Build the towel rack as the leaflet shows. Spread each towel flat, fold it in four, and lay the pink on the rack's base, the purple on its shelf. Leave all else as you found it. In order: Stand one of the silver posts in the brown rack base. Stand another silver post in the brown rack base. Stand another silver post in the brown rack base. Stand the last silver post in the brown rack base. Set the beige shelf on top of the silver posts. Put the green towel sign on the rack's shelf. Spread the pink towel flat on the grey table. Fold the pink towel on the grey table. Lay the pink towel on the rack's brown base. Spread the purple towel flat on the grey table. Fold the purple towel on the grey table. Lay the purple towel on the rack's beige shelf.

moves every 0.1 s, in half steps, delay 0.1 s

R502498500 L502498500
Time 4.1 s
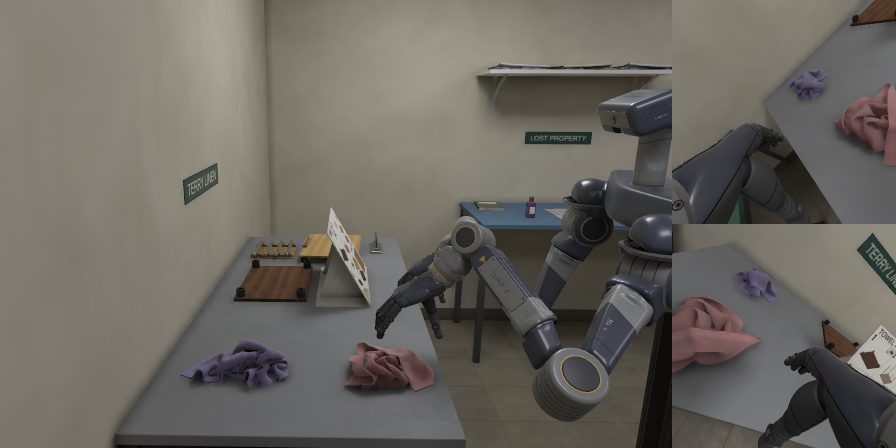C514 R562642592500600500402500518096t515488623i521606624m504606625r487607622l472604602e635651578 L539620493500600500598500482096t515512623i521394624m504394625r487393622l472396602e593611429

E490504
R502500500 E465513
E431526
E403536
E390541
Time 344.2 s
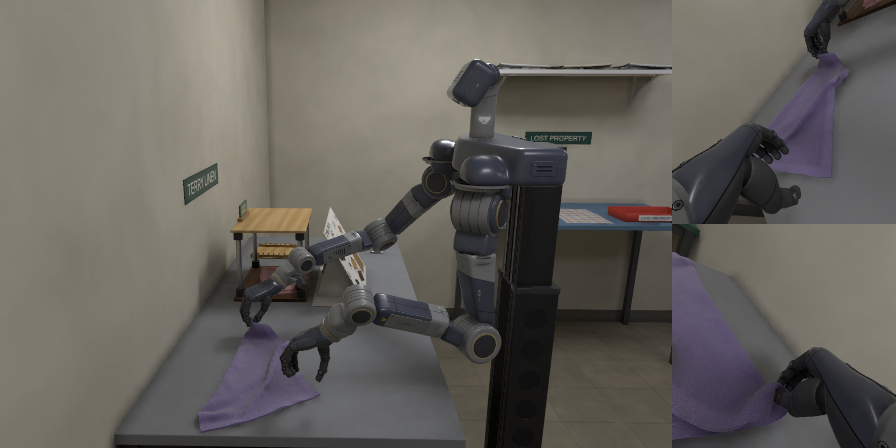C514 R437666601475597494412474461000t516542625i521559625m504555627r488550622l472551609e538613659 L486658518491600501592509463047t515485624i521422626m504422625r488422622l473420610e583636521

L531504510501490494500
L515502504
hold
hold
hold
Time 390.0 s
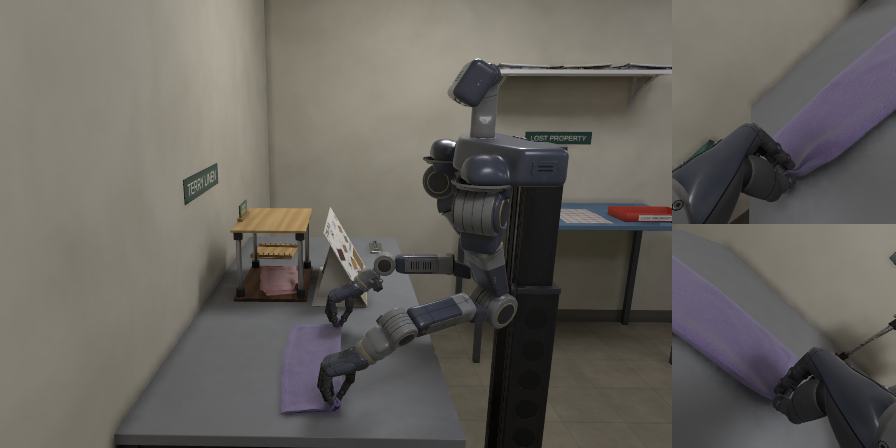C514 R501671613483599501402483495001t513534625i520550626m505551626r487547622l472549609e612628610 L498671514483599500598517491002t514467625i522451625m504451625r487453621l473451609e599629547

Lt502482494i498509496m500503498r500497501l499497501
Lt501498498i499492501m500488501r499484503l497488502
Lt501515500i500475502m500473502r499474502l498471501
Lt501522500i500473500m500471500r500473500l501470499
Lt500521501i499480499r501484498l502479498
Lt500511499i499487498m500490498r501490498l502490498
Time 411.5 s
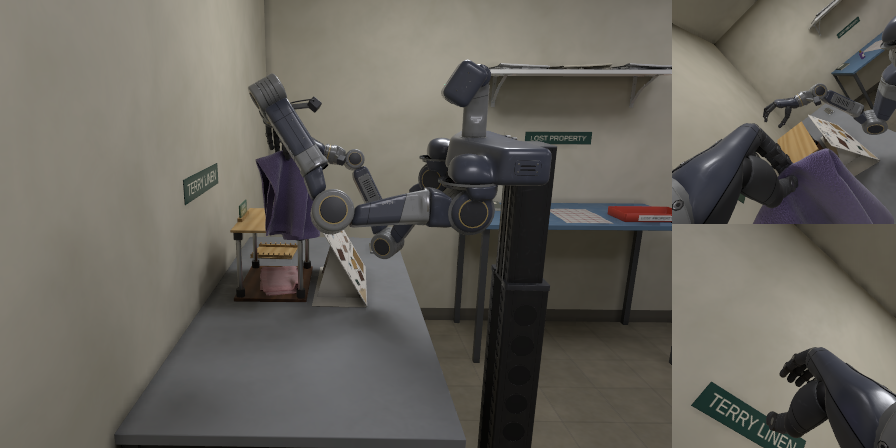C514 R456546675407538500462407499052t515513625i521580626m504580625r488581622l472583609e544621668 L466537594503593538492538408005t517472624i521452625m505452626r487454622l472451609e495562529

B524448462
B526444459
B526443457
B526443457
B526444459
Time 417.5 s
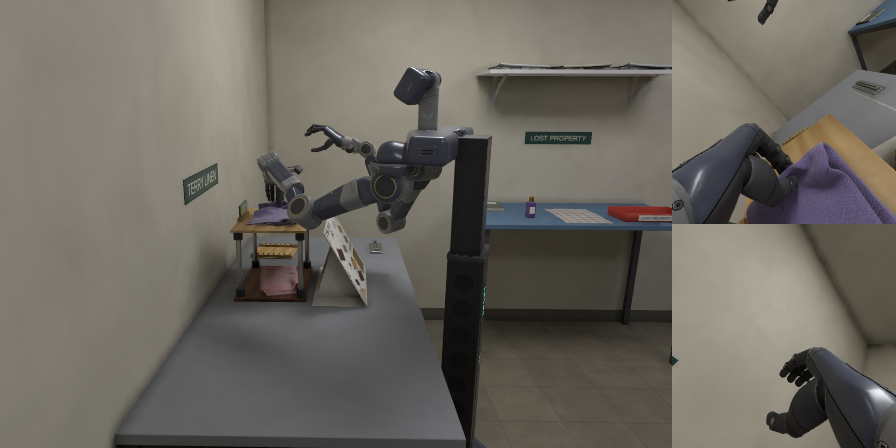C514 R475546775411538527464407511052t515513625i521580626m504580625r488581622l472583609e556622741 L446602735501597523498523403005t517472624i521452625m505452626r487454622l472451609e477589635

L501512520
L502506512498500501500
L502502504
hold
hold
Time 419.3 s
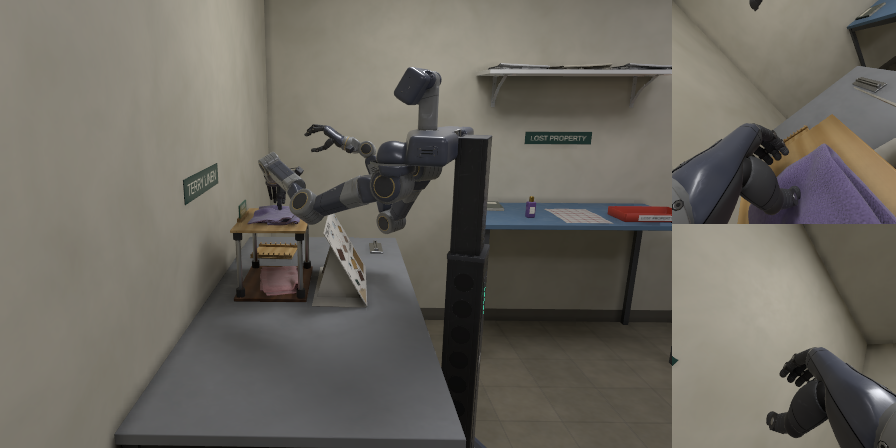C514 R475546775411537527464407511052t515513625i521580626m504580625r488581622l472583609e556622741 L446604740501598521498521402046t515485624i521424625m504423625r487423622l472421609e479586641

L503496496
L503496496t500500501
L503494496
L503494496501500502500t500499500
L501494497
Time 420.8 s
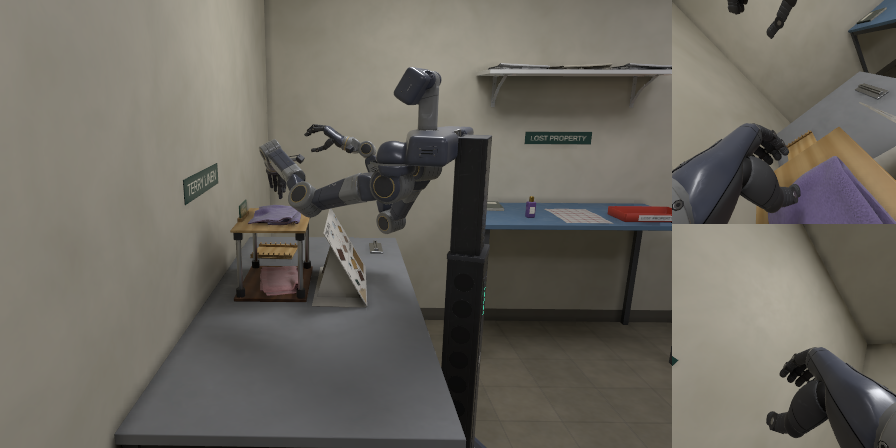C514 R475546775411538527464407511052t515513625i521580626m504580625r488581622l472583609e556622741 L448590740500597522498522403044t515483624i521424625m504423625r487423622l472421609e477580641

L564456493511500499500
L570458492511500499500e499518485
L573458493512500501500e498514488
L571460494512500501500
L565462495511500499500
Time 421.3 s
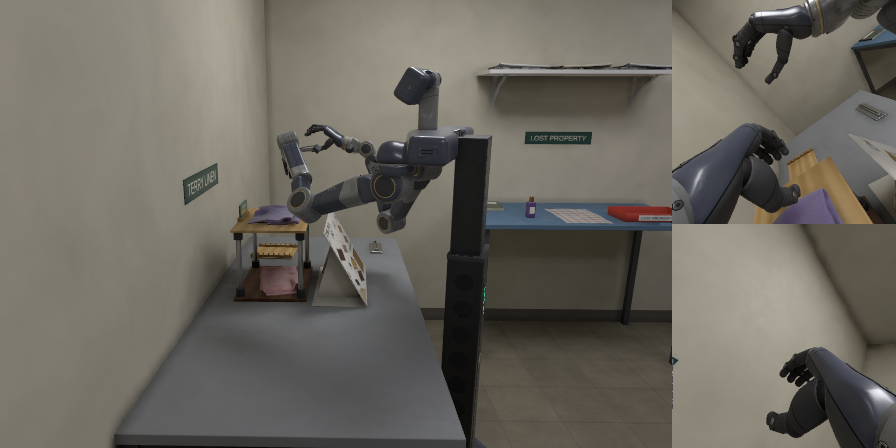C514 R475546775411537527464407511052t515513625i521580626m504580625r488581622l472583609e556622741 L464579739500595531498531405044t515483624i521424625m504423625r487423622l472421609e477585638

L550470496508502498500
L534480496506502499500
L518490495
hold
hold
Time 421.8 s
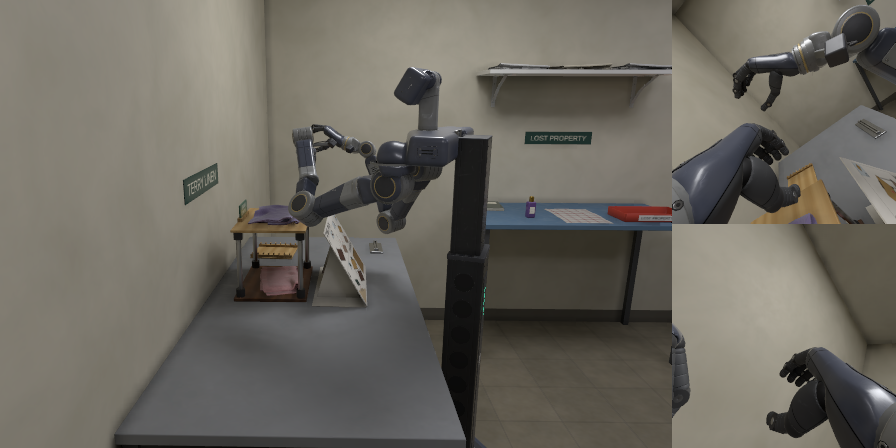C514 R475546775411537527464407511052t515513625i521580626m504580625r488581622l472583609e556622741 L476572739500593538498538407044t515483624i521424625m504423625r487423622l473421609e478587638

L495498482503498501500
L487496464504498503500
L476496438507498505500
L467498416511498508500
L463496404513498507500
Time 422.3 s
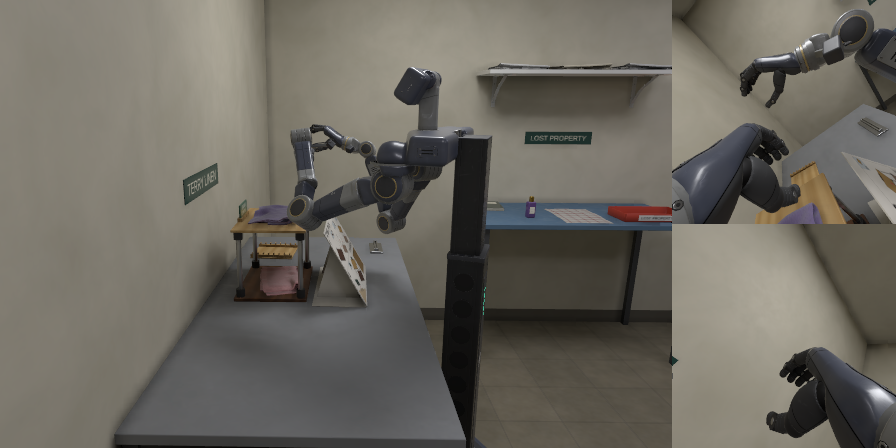C514 R475546775411538527464407511052t515513625i521580626m504580625r488581622l472583609e556622741 L472572729497591542498542409044t515483624i521424625m504423625r487423622l473421609e477593629

L461496401513496507500e502542427
L461496401514496509500e506540426
L460498403514496509500
L460502412513498507500
L457508423511498508500
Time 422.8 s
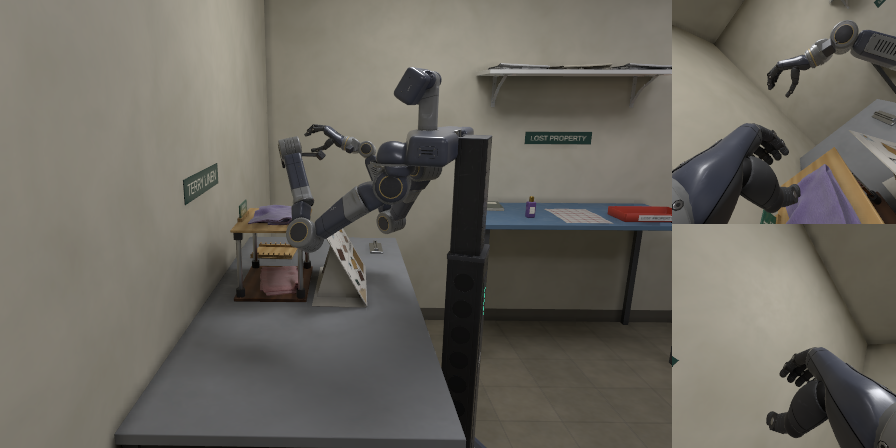C514 R475546775411537527464407511052t515513625i521580626m504580625r488581622l472583609e556622741 L460571703488584554497554416044t515483624i521424625m504423625r487423622l473421609e480605610

L454516439511498508500
L451522451511500508500
L452528460511500508500
L451530463513498507500
L449528464513498507500
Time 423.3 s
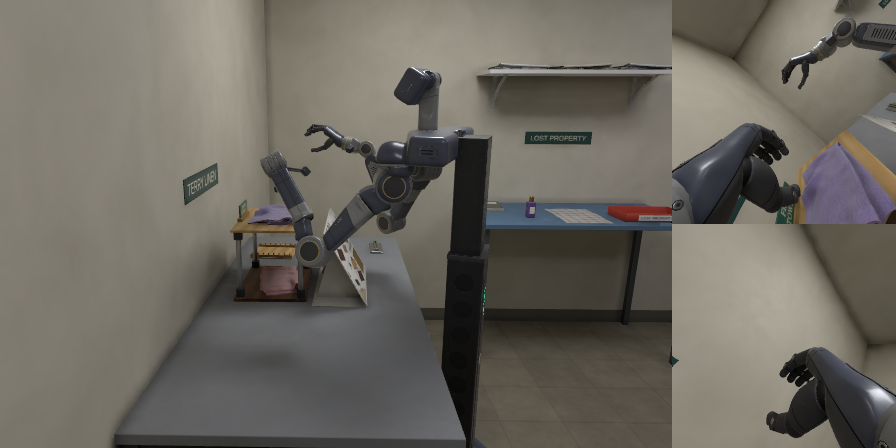C514 R474546775411538527464407511052t515513625i521580626m504580625r488581622l472583609e556622741 L448576690483577562494562422044t515483624i521424625m504423625r487423622l472421609e486613604

L450528461510500506500
L450528461510500506500
L451528463511498508500
L452528465511498508500
L458524468510500506500
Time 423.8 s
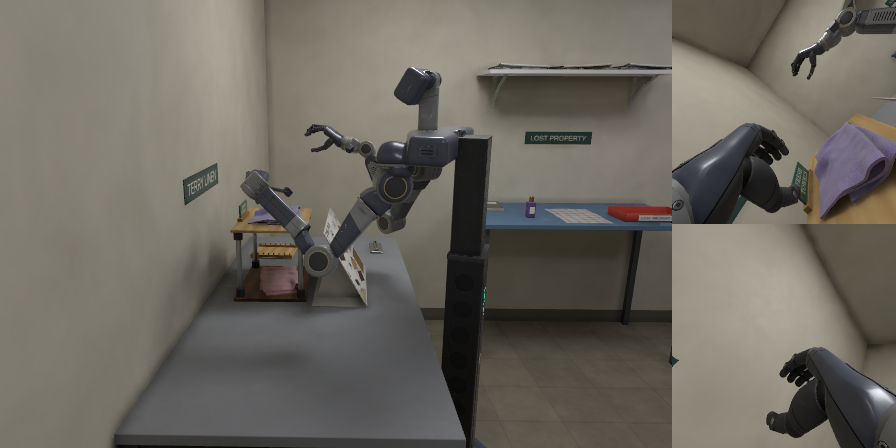C514 R474546775411538527464407511052t515513625i521580626m504580625r488581622l472583609e556622741 L433584680477568570491570429044t515483624i521424625m504423625r487423622l472421609e491617601

L469518476507500505500
L480512484505500504500
L491506491
hold
L504498498
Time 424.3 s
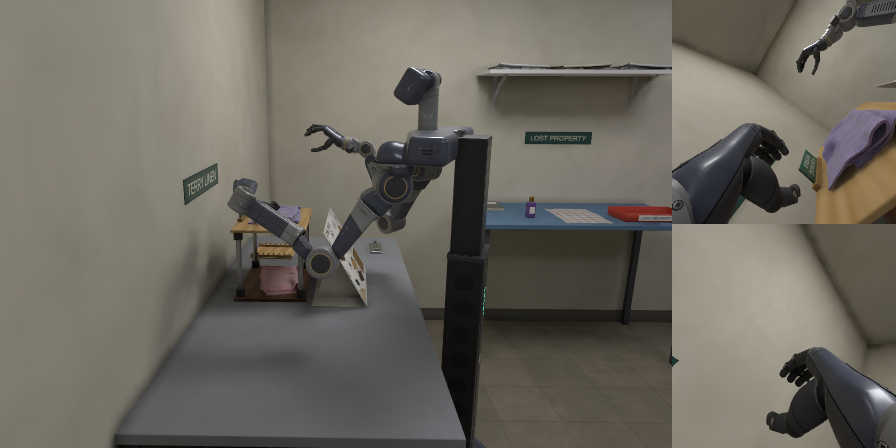C514 R474546775411538527464407511052t515513625i521580626m504580625r488581622l472583609e556622741 L424589674475562574488574434044t515483624i521424625m504423625r487423622l473421609e491618600

hold
hold
hold
L503498501
hold
L503498501
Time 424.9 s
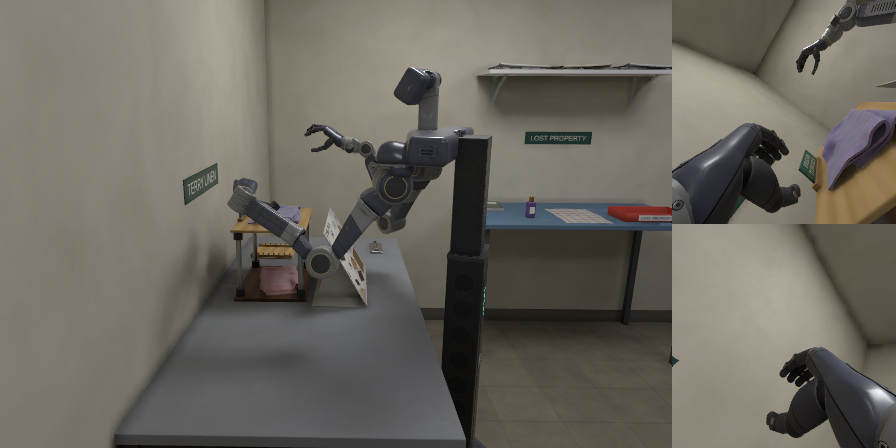C514 R474546775411538527464407511052t515513625i521580626m504580625r488581622l472583609e556622741 L425588674475563574488574433044t515483624i521424625m504423625r487423622l473421609e491618600

hold
hold
hold
L512494489501496497500t500509500i500491500m500491500r500491500l500491500
L524490478500492496500t500517500i500483500m500483500r500484500l500484498
L541484462499488494500t500518500i500483500m500483500r500482499l500485497e529520478
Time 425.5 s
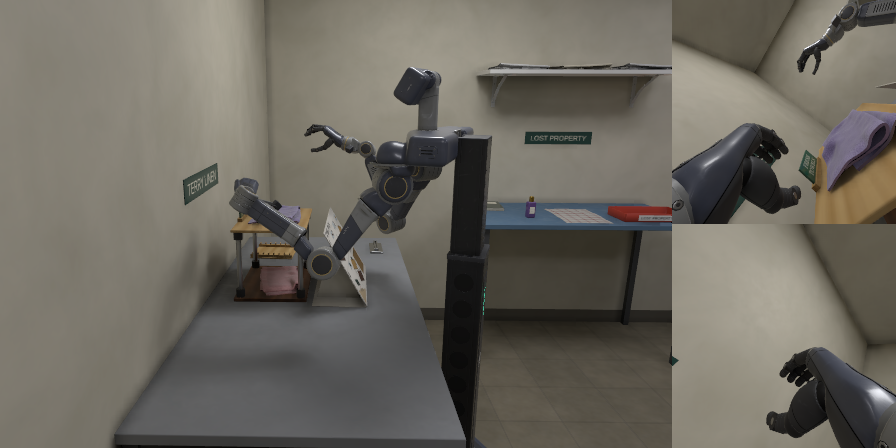C514 R474546775411538527464407511052t515513625i521580626m504580625r488581622l472583609e556622741 L426588673474563573490574433055t515488625i521418625m504418625r487418622l472415609e492619600

L556480452498484492500t500511500r500489499
L563476444500482491500i500496500
L566476440499482489500
L567474439498482488500l500499500
L566474440499482489500
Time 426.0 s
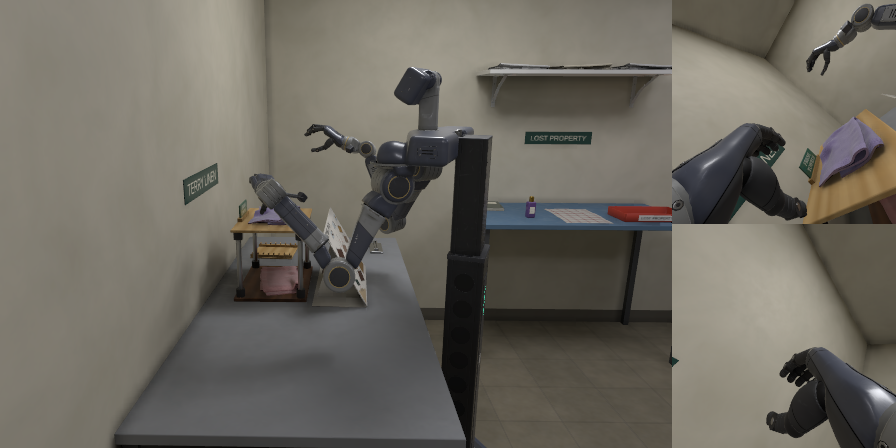C514 R475546775411537527464407511052t515513625i521580626m504580625r488581622l472583609e556621741 L442582659468566568508573432083t515502625i521404625m504404625r487404621l472404606e503626595

L566476440499482489500
L567476439498480488500
L568474441498480488500
L566476440497482490500
L566476440497482490500
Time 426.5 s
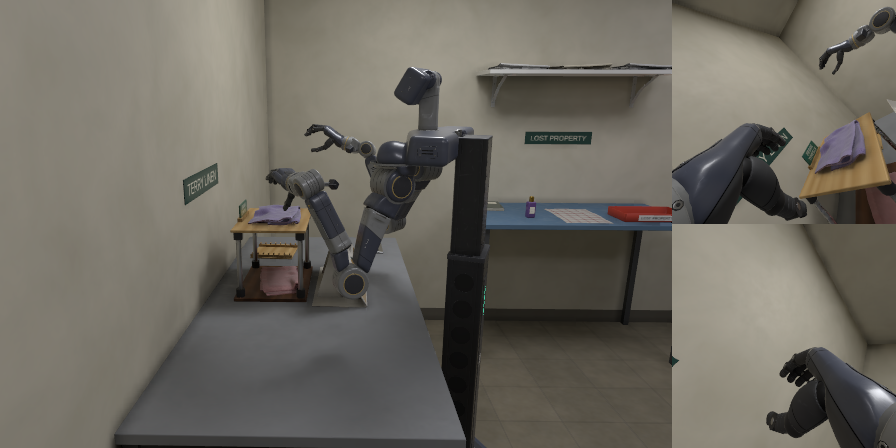C514 R475546775411537527464407511052t515513625i521580626m504580625r488581622l472583609e556621741 L461575640462571559530570435083t515502625i521404625m504404625r487404621l472403606e511629590

L566474440498482488500
L562474442498484488500e487478450
L558478447497484490500e487474446
L545484460498488492500e489478454
L530488475500494496500e495482462
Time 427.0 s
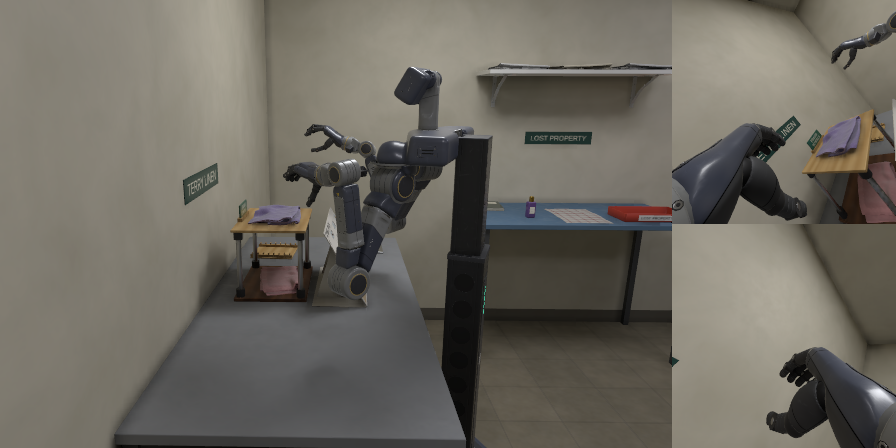C514 R474546775411537527464407511052t515513625i521580626m504580625r488581622l472583609e556621741 L476570626459575551546566440083t515502625i521404625m504404625r487404621l472403606e509625580

L516492487499498498500e501488477
hold
hold
hold
hold
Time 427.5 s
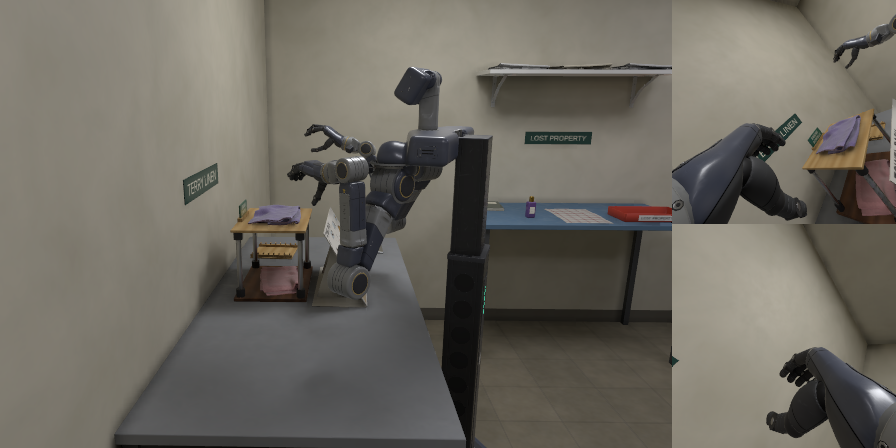C514 R474546775411538527464407511052t515513625i521580626m504580625r488581622l472583609e556621741 L478569624460576550548565441083t515502625i521404625m504404625r487404621l472403606e509622575

hold
hold
hold
hold
hold
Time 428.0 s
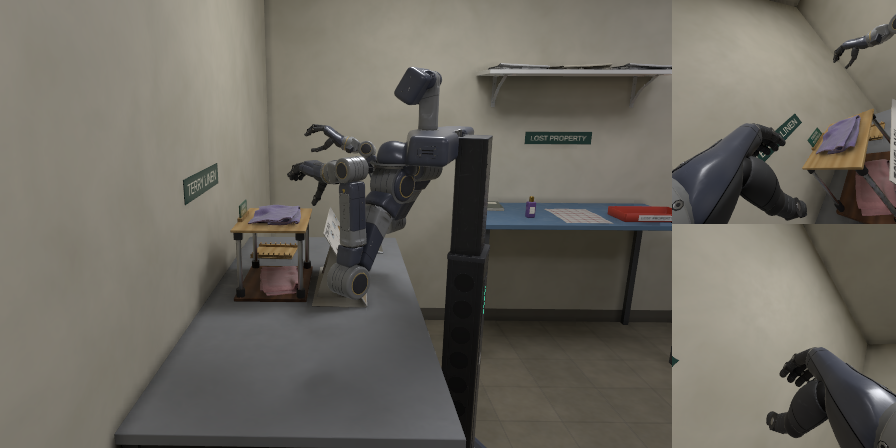C514 R474546775411538527464407511052t515513625i521580626m504580625r488581622l472583609e556621741 L478568624460576550548565441083t515502625i521404625m504404625r487404621l472403606e509622575

hold
hold
hold
hold
hold
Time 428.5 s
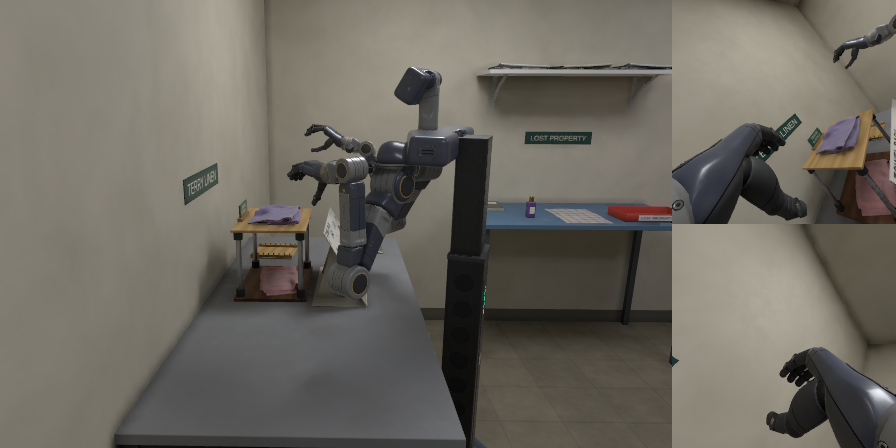C514 R474546775411538527464407511052t515513625i521580626m504580625r488581622l472583609e556621741 L478568624460576550548565441083t515502625i521404625m504404625r487404621l472403606e509622575

done
